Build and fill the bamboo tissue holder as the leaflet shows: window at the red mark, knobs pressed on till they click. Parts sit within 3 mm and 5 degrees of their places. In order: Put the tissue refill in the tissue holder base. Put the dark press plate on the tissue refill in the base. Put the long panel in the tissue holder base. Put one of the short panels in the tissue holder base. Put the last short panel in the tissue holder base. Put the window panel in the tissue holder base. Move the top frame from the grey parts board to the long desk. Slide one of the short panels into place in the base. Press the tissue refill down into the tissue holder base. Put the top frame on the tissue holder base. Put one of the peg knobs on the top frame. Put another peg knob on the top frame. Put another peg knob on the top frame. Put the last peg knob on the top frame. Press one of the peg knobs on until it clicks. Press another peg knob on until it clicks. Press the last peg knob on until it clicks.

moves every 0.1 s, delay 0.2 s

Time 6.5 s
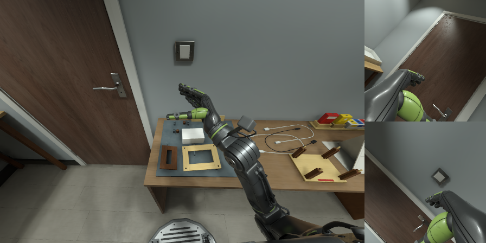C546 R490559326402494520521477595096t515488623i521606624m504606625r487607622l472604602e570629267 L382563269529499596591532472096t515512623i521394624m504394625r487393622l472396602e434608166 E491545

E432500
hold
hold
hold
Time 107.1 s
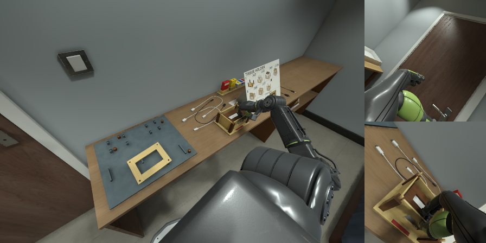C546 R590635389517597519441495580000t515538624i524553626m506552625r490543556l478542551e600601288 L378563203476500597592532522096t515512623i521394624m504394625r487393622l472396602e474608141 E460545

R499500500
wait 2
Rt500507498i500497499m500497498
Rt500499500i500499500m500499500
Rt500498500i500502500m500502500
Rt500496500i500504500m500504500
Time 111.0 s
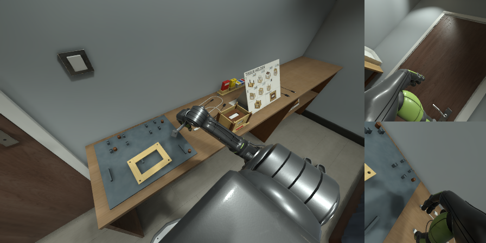C546 R503628365521594526440492579047t515516625i524577626m506578626r490540566l479539560e574615307 L378563203476500597592532523096t515512623i521394624m504394625r487393622l472396602e475608141 E460545

R456507468
R461509464501500499500
R467510460
R473511457
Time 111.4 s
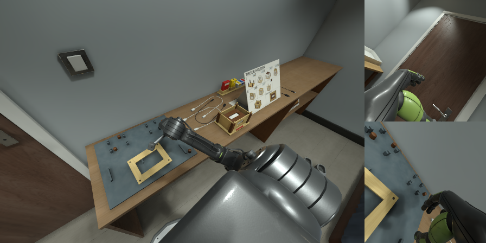C546 R483632353521594527440491579047t515516625i524577626m506578626r490540566l479539560e556622307 L378563203476500597592532523096t515512623i521394624m504394625r487393622l472396602e475608141 E460545

R480511455501499500500
R486512453
R490512453
R493513462500500499500
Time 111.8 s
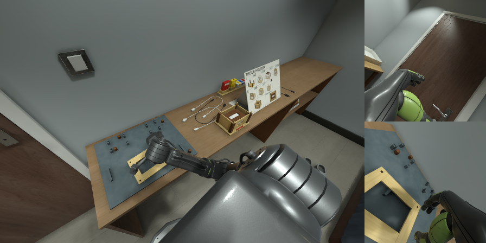C546 R473636334521593528439490579047t515516625i524577626m506578626r490540566l479539560e545628299 L378563203476500597592532523096t515512623i521394624m504394625r487393622l472396602e475608141 E460545

R496514479
R499512493
R500506499
hold
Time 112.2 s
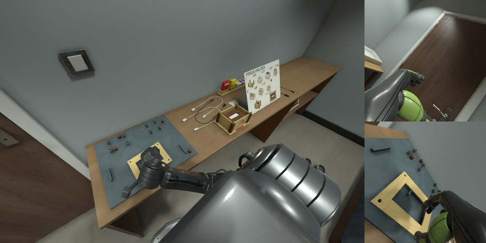C546 R470642321522593529439490579047t515516625i524577626m506578626r490540566l479539560e543631291 L378563203476499597592532523096t515512623i521394624m504394625r487393622l472396602e475608142 E460545

hold
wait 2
R500500502
R501500503
hold
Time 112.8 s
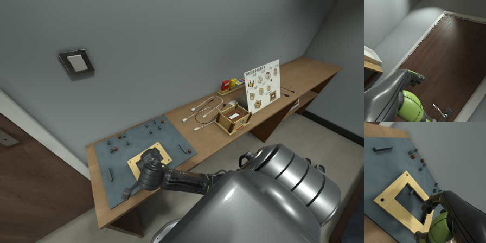C546 R470643320522593529439490579047t515516625i524577626m506578626r490540566l479539560e544632290 L378563203476499597592532523096t515512623i521394624m504394625r487393622l472396602e475608142 E460545

R501500501
hold
hold
R500513501
R500525500501499501500
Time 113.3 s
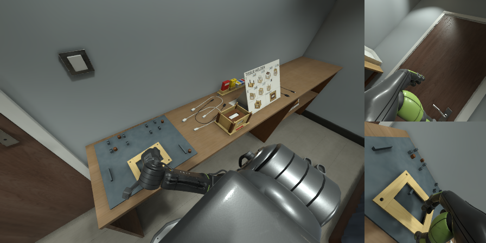C546 R470643321522593529439490579047t515516625i524577626m506578626r490540566l479539560e544631290 L378563203476499597592532523096t515512623i521394624m504394625r487393622l472396602e475608142 E460545

R501526500e513499498
R501519501
R500511501
hold
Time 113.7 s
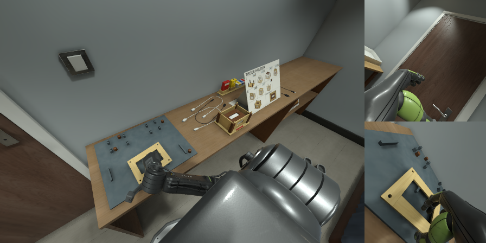C546 R470651320521593530439489578047t515516625i524577626m506578626r490540566l479539560e548631289 L378563203476499597592532523096t515512623i521394624m504394625r487393622l472396602e475608142 E460545

hold
Rt502500500
Rt502506500i500494500m500495500
hold
Rt502505500i500494500m500495500
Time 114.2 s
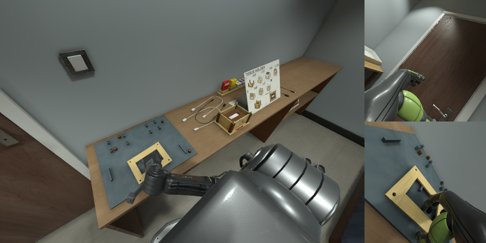C546 R470653320521593530439489578046t513516624i524577626m506578626r490540566l479539560e549631289 L378563203476499597592532523096t515512623i521394624m504394625r487393622l472396602e475608142 E460545

Rt502505500i500494500m500495500
Rt502505500i500494500m500495500
Ri500494500m500495500
Rt502506500i500493500m500495500
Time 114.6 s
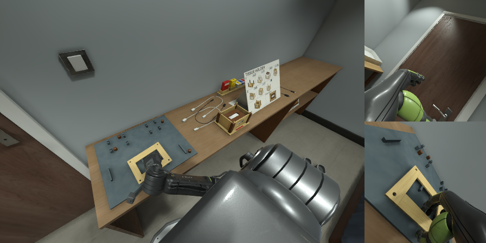C546 R470653320521593529439489578037t513519624i524570626m506572626r490540566l479539560e548631289 L378563203476499597592532523096t515512623i521394624m504394625r487393622l472396602e475608142 E460545

Rt502506500i500499500m500495500
Rt502501500m501495500
Rt502504499i500496499m500499499
Rt503513498i499490498m500495498r500500498l500500499
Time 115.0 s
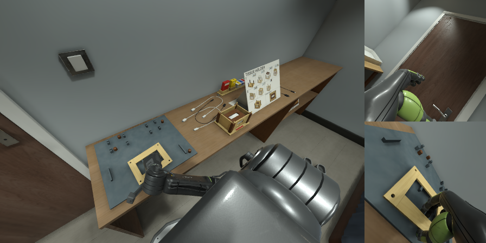C546 R470653320521593529439489578029t513521625i524565626m506566626r490540566l479539560e548631289 L378563203476499597592532523096t515512623i521394624m504394625r487393622l472396602e475608142 E460545

Rt504523494i498486496m499491496r500500497l500500497
Rt504530491i498485495m500488495
Rr500500497l501500497
R501500502r500500497
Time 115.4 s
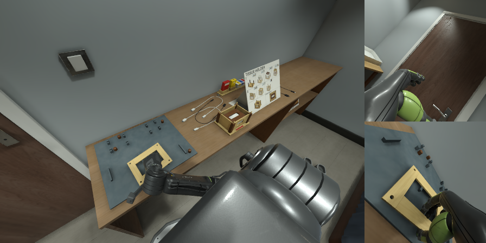C546 R470653320521593529439489578027t513522624i524563626m506564625r490540564l479540558e548631289 L378563203476499597592532523096t515512623i521394624m504394625r487393622l472396602e475608142 E460545

R501495501r500500497l501500498
R500488501t505528491r500500497l500500498
R499481501t504521495i497489497m499491497l500500498
R499480501r500501497l500500498
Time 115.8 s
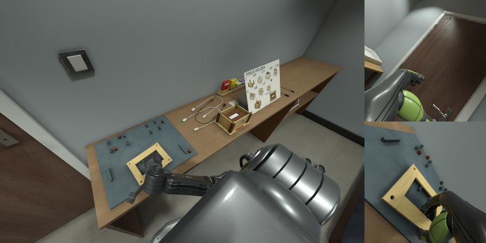C546 R470652320521593530439489578026t513523624i525563626m507564625r490540561l479540555e549631289 L378563203476500597592532523096t515512623i521394624m504394625r487393622l472396602e475608142 E460545

R500487501t504523494i498489496m499489496l500501498
Rt503525493i498488496m499488495r500501498l500501498
R500499501t503528491i498487495m499487494
Ri498488496r499501499l500501499
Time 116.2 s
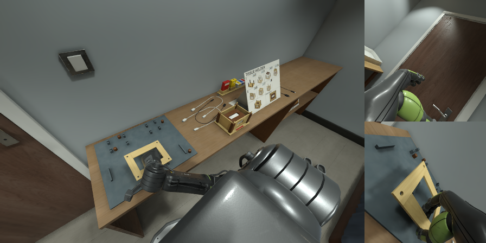C546 R470646320521593530439489578025t514523624i524562626m507565625r490541558l479540552e546631290 L378563203476499597592532523096t515512623i521394624m504394625r487393622l472396602e475608142 E460545

R500498502
R502493508t502526492i499494498m499485494r500501499
R504487517500500499500
R509484532500501498500
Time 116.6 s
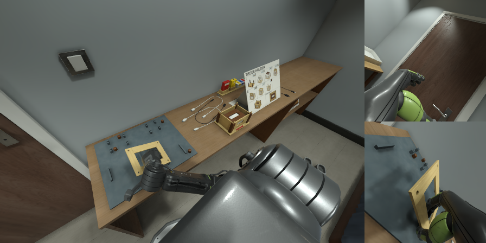C546 R470645321521593530439489578021t515525624i524557624m506566625r490541557l478541551e546631290 L378563203476499597592532523096t515512623i521394624m504394625r487393622l472396602e475608142 E460545

R513484545500501497500t500525492i499497499r499501499
R517485549499501497500t499524492i499499500m500483492e510487528
R522486548500501498500e515486527
R527486545500501498500t497523492m500481491r500501500e521486522
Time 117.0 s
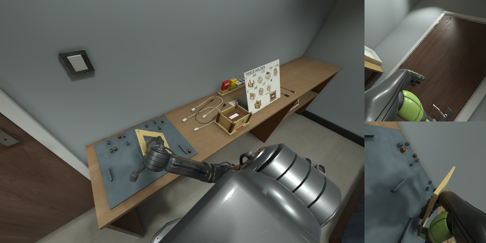C546 R475638335525592529439491579018t517528624i523554623m505567626r490542556l478542551e546629297 L378563203476499597592532523096t515512623i521394624m504394625r487393622l472396602e475608142 E460545

R532487541500501498500
R536488538500501498500
R540491534500501498500
R544492530501501498500t498522493i500499500
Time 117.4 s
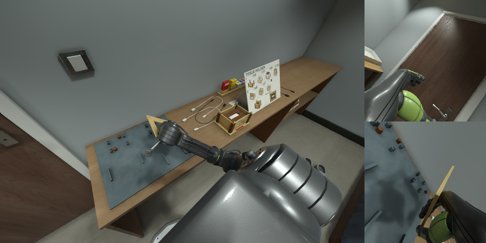C546 R487633354528592529440494580018t516528624i523555623m506568626r490543556l478542551e554623307 L378563203476500597592532522096t515512623i521394624m504394625r487393622l472396602e475608141 E460545

R546493526501500498500
R548494523500500498500
R549494520500501498500
R550494518501501497500
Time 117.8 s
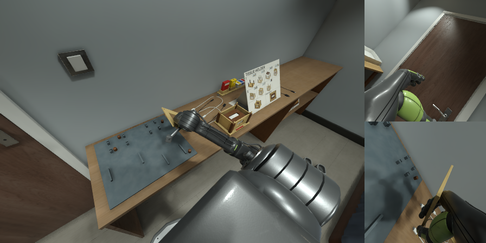C546 R506630366531591529440495580019t515528624i523555624m507568626r490543556l478542551e570616309 L378563203476500597592532522096t515512623i521394624m504394625r487393622l472396602e475608141 E460545

R550495515501501497500t498523492i501500500
R551495512500501497500
R551494509500502497500
R552494506500502497500
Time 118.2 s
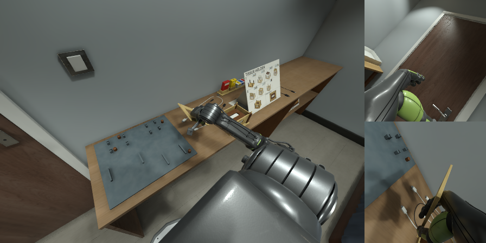C546 R528628373534589529441497581019t514528624i523555624m507568626r490543556l478542551e587606304 L378563203476499597592532522096t515512623i521394624m504394625r487393622l472396602e475608141 E460545

R552494504500501497500
R552495505500501496500
R551496507500501496500
R550498512500502496500t501521493i498493497m499481492
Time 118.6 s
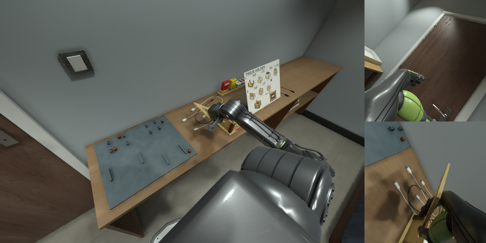C546 R551625375538588528442500581019t512528624i524556624m507568626r490543556l478542551e599600293 L378563203476499597592532522096t515512623i521394624m504394625r487393622l472396602e474608142 E460545

R551500518500502496500
R550502523500502496500t502522493i498495498m498479491
R549503526500502496500
R547503527500502496500t503522493i499498499
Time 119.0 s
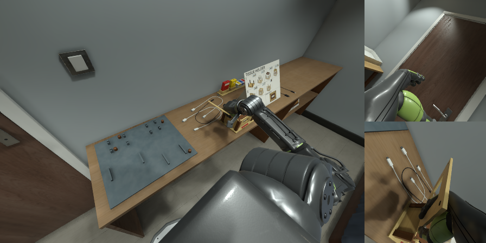C546 R572624380543586528443502582018t511527624i523553623m508569626r490543556l478542551e604598286 L378563203476499597592532523096t515512623i521394624m504394625r487393622l472396602e475608142 E460545

R542503525500503496500t505522493m497481492
R528506517
R513510508
R505508503t509524493m500481493
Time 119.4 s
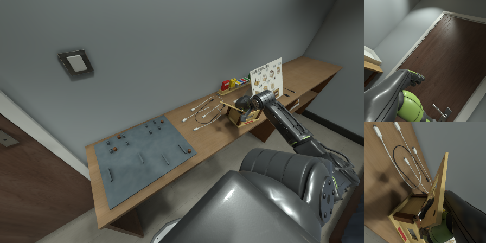C546 R590625390547584527444505583020t508526624i523553623m506569625r490543556l478542551e605594288 L378563203476500597592532522096t515512623i521394624m504394625r487393622l472396602e474608141 E460545

R502505501
hold
R500504501499502499500
hold
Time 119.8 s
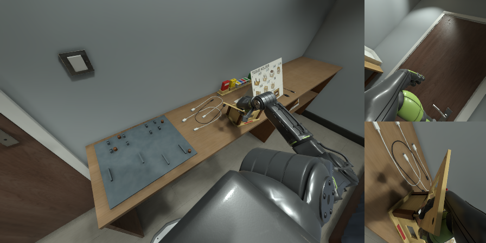C546 R592627392547584528444504582021t510525624i523553623m506570625r490543556l478542551e605594289 L378563203476499597592532523096t515512623i521394624m504394625r487393622l472396602e475608142 E460545

R500503500
R499502500
R498500499t508525492
R496497497
R495495496m499479492
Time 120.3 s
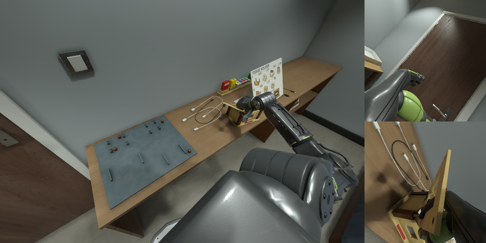C546 R592627392547584528444504582021t510525624i523553623m506570625r490543556l478542551e605594288 L378563203476499597592532523096t515512623i521394624m504394625r487393622l472396602e474608142 E460545

R494491495t508523493m499477491
R494487495
R494483495
R493480497
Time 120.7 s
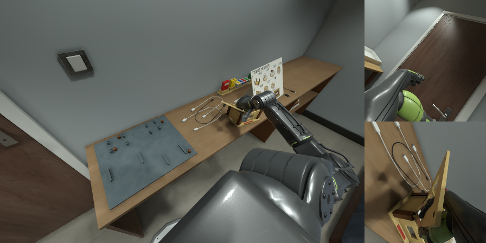C546 R591625390548584527444505583020t512527624i523555623m506569625r490543556l478542551e605594287 L378563203476500597592532522096t515512623i521394624m504394625r487393622l472396602e474608141 E460545

R493480497i499495498m500483492
R493480497t500524492
R494484497
R495488497
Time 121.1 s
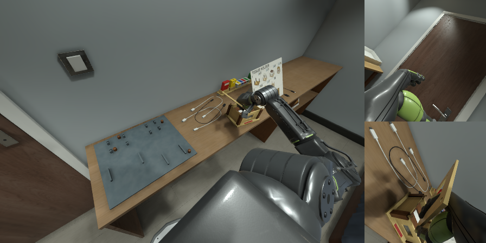C546 R589617388548584527445505583019t517526624i523555623m505566625r490543556l478542551e605593288 L378563203476500597592532523096t515512623i521394624m504394625r487393622l472396602e474608141 E460545

R497493499t500523493
hold
hold
R499499500t499523493
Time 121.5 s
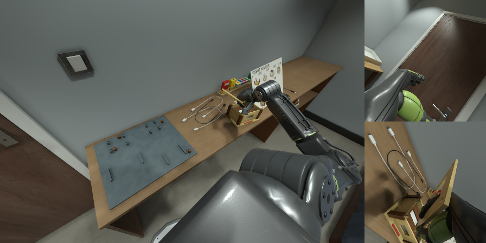C546 R587613387548584526445505583019t516527624i523555623m506566625r490543556l478542551e606592289 L378563203476500597592532522096t515512623i521394624m504394625r487393622l472396602e474608141 E460545

R498498499
R491498495
R484499490
R477500485e501501495
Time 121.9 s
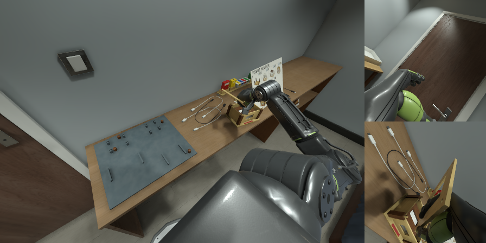C546 R587612387548584526445505583019t515526624i523555623m506566625r490543556l478542551e606592289 L378563203476500597592532522096t515512623i521394624m504394625r487393622l472396602e474608141 E460545

R473502482500500499500t499523493i499496499m500482492
R471506481501500497500
R471511480502500495500
R472518481504500493500
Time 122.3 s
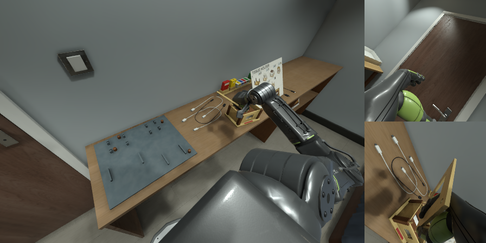C546 R579613381548583527445505583019t515527624i523555623m506566625r490543556l478542551e606592288 L378563203476500597592532523096t515512623i521394624m504394625r487393622l472396602e474608141 E460545

R474523482505500491500
R475527483505500490500
R476528483506500489500
R476529483506500488500
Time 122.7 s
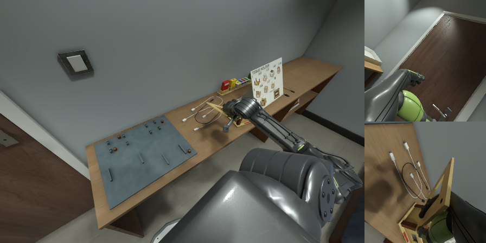C546 R568620373557576531446506584019t513527624i523556624m506567625r490543556l478542551e605595286 L378563203476500597592532523096t515512623i521394624m504394625r487393622l472396602e474608141 E460545

R477529484506500488500e490512507
R479529486506500490500
R482528487505499491500
R486527490503499493500t499519494i499496498m499483492
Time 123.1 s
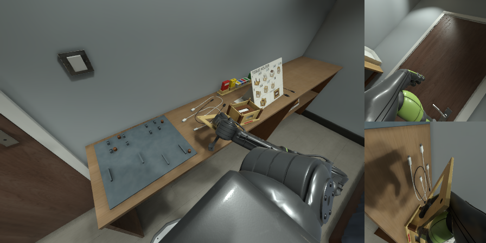C546 R558632366569563537448508585019t513527624i523556624m506567625r490543556l478542551e601600287 L378563203476500597592532523096t515512623i521394624m504394625r487393622l472396602e474608141 E460545

R490526494502500495500t499515496i500498499m500485493
R494524496
R497521498501500499500
R499517500i499499500
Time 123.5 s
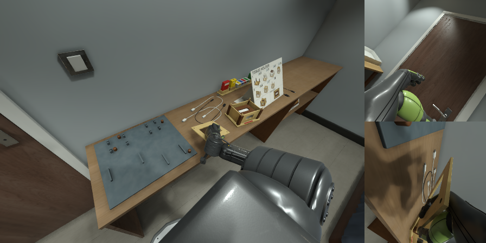C546 R553644362575553540448509585019t512527624i523555623m505567625r490543556l478542551e595608287 L378563203476500597592532522096t515512623i521394624m504394625r487393622l472396602e475608141 E460545

R499512500
Rt501518495i499497499m499484493
R499501501t501520494i499494498m499483492
Rt501523493i498493497m499482491
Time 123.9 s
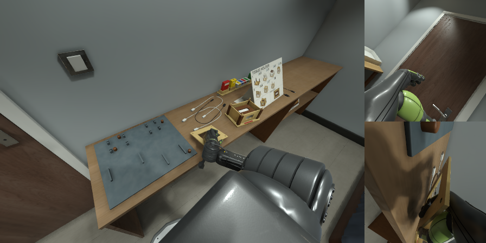C546 R552651361576552540448509585020t512526624i524556624m506567625r490543556l478542551e593611284 L378563203476500597592532522096t515512623i521394624m504394625r487393622l472396602e475608141 E460545

Ri498494498
hold
hold
R499499500
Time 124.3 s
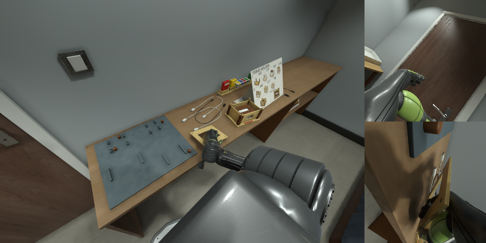C546 R552652361575552541448508585019t512526624i523555623m505566625r490543556l478542551e593611284 L378563203476500597592532523096t515512623i521394624m504394625r487393622l472396602e475608141 E460545

hold
R499499500
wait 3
R499501500
R499503500
R499504501
R499504501
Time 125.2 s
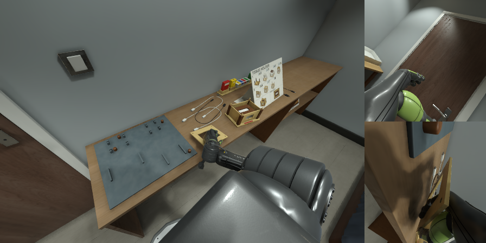C546 R552652361575552541448509585019t511526624i523555623m505566625r490543556l478542551e593611284 L378563203476500597592532523096t515512623i521394624m504394625r487393622l472396602e475608141 E460545

R499504500
R499504500
hold
hold
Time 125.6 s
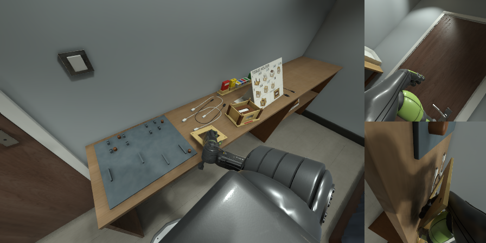C546 R552654361575552541448508585019t512526624i523555623m504566625r490543556l478542551e592612284 L378563203476500597592532523096t515512623i521394624m504394625r487393622l472396602e475608142 E460545

R500500500
Re502497503
hold
hold
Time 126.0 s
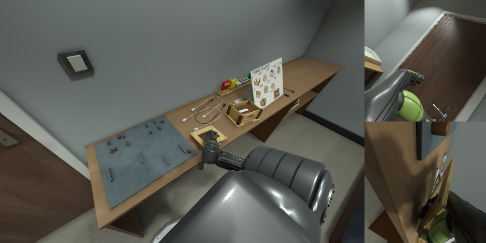C546 R552654361575552541448508585019t513526624i523555623m504566625r490543556l478542551e592612284 L378563203476500597592532523096t515512623i521394624m504394625r487393622l472396602e475608142 E460545

Rt500518495i499496498m501487494
Rt500506499i500499500m500495499
Rt500499500i500501500m500501500
Rt500497500i500503500m500503500
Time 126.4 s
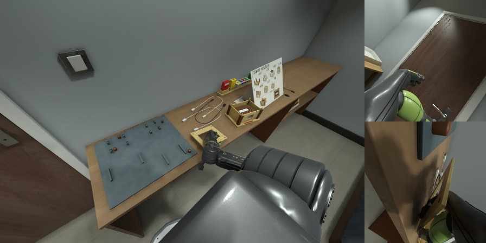C546 R552654361575552541448508585019t513526624i523554623m504566625r490543556l478542551e593611284 L378563203476500597592532523096t515512623i521394624m504394625r487393622l472396602e475608141 E460545

Rt500495500i500505500m500506500
Rt501489500i501518501m501514500r500498503l500499501
Rt501491500i501524501m502514500r500497504l501498505
Rt501496500i500523500m502505500r500498507l500499504
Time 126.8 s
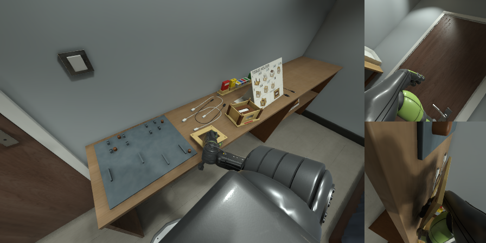C546 R552654361575552541448508585026t513523624i523558623m504569625r490543556l478542551e593611284 L378563203476500597592532522096t515512623i521394624m504394625r487393622l472396602e475608141 E460545

Ri500508500m501498500l500499503
Rt501502500i500498501r500500504l500500502
Rt501501500i500495501
Ri500495501r500500502l501500502
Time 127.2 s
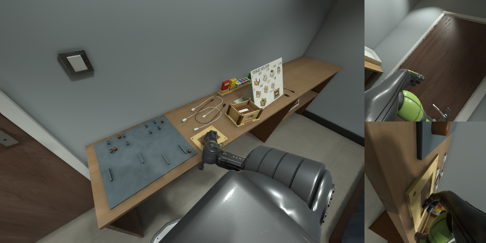C546 R552654361575552541448508585051t514515624i524582624m506579625r490540563l478540555e593611285 L378563203476500597592532522096t515512623i521394624m504394625r487393622l472396602e475608142 E460545

Rr500500502
R499496501l500500502
R499490500
R500483500497500503500l500500501
